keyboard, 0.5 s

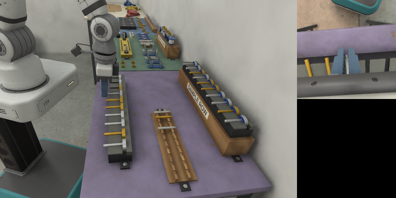R -134 362 550, -8 100 -1, -16 -1 99, 7. Camera 404, 4 57 82, 100 -7 0

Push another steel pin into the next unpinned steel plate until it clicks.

> d2 x7
